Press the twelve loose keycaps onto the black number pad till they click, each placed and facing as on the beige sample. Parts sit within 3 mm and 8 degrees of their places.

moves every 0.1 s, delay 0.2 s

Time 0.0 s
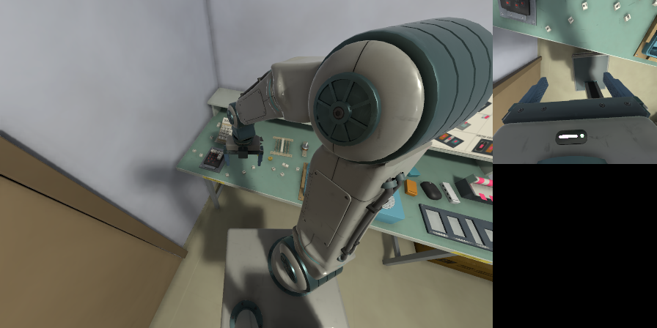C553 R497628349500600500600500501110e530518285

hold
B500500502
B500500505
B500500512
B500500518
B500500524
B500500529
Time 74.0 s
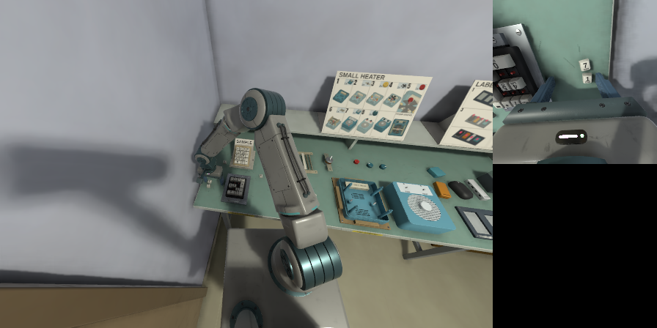C553 R456689363500600500402500519080e511563345

R500500500500500500460
R500500500500500500460
R500500500500500500460
R501500500500500500472
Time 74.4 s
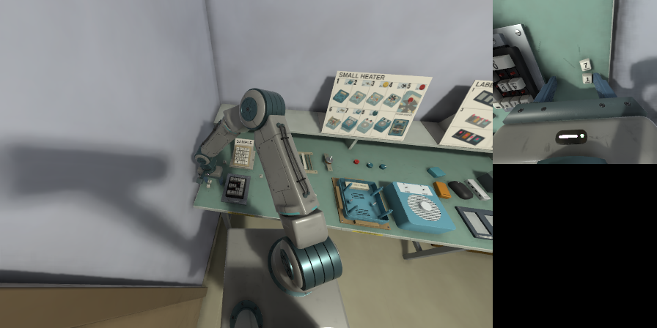C553 R456689363500600500402500519056e510563345

hold
hold
hold
R500500500500500500496
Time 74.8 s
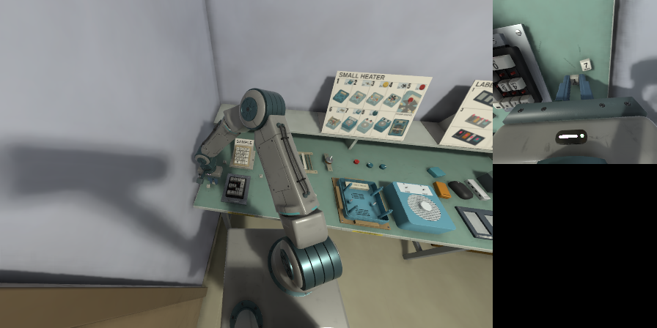C553 R456689363500600500402500519017e510563345

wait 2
R500492500
R500482500500502500500
R502472499500508500500
R504467497500516500500
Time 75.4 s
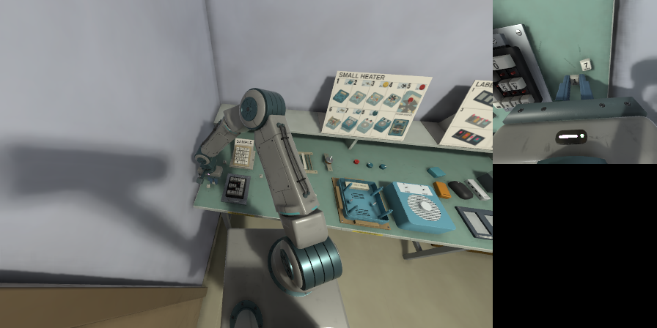C553 R456688363500600500402500519017e511563345

R507471495500527500500
R510480495500536500500
R511489494500541500500
R510495494500542500500
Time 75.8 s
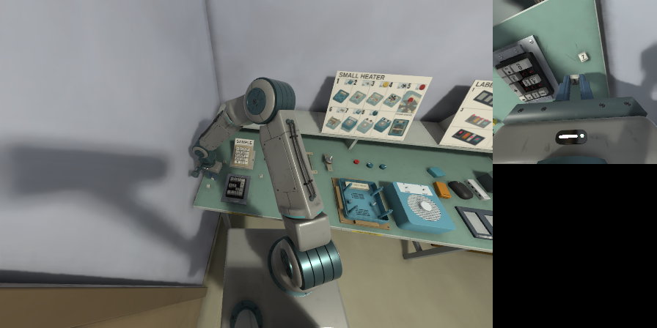C553 R458676362500600500409500542017e514553339

R511498494500543500500
R511499494500543500500
R511500494500543500500
R511500494500543500500
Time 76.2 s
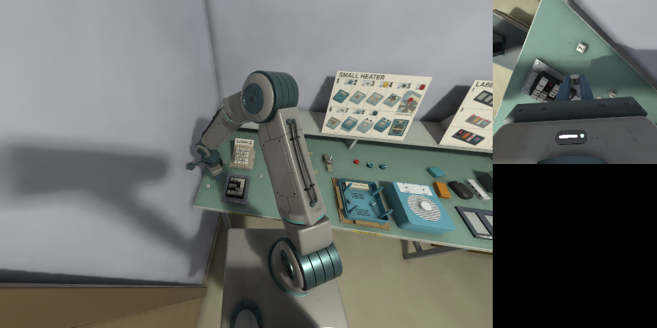C553 R462673360500600500451500587017e512547332

R511500494500543500500
R511500494500542500500
R511500494500542500500
R511500494500543500500
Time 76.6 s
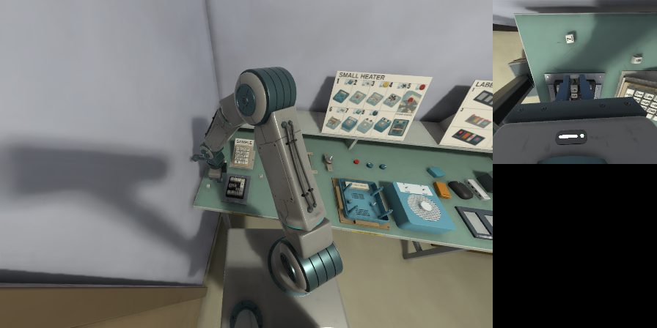C553 R467673357500600500513500599017e509543326

R511500494500543500500
R511500494500543500500
R511500494500543500500
R511501493500542500500
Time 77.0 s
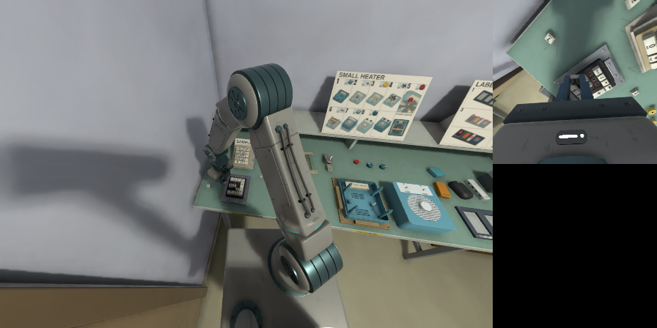C553 R472673355500600500570500572017e506540321

R510503494500540500500
R509505495500537500500
R507506497500527500500
R505505497500517499500
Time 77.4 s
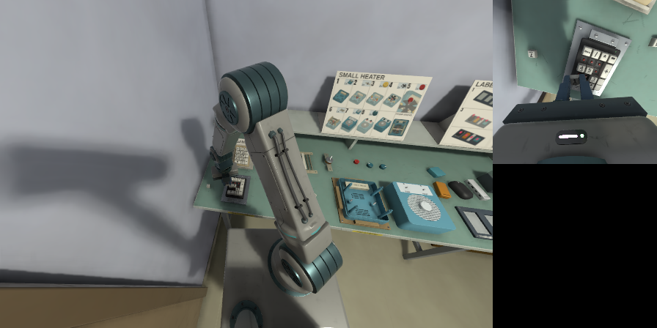C553 R476674352500600500599500517017e503538317

R502503499500508500500
hold
R500500500500500500500
hold
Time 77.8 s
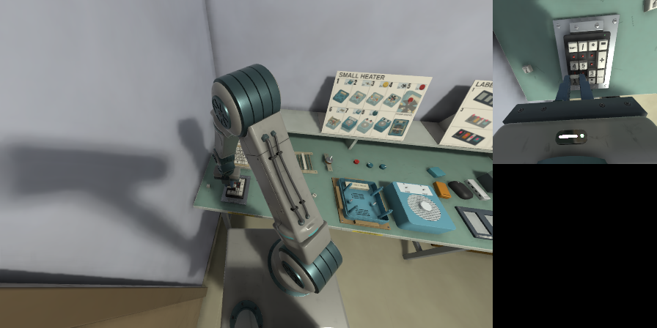C553 R479676351500600500599500488017e500539316

hold
hold
R501505500
R501510499500501500500
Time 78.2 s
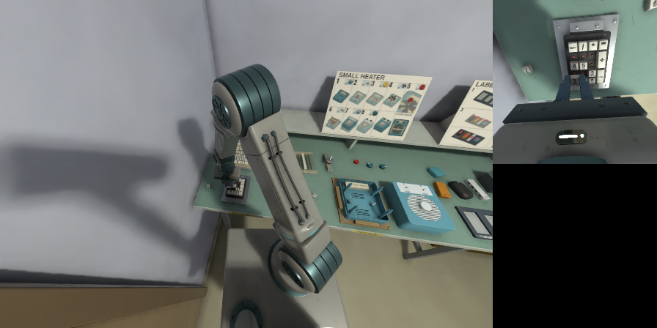C553 R479676351500600500599500488017e500539316

R500512499
R500511500
R500509500
R500506500
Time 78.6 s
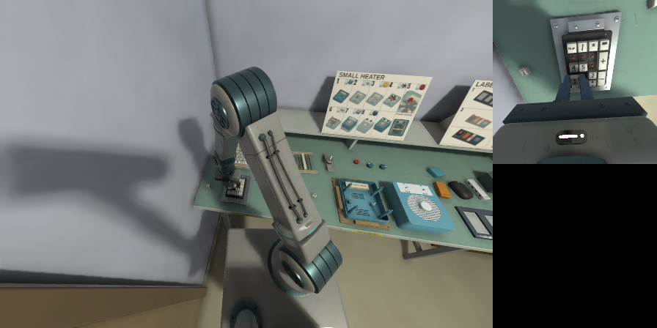C553 R479679351500600500599500487017e499541318

R500503500
R501501500500500500510
R501501500500500500506
hold
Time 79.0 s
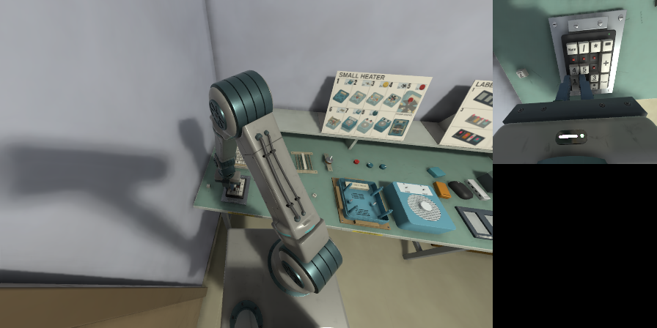C553 R479682351500600500599500487017e498543320

hold
hold
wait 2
R500496500
R500493500
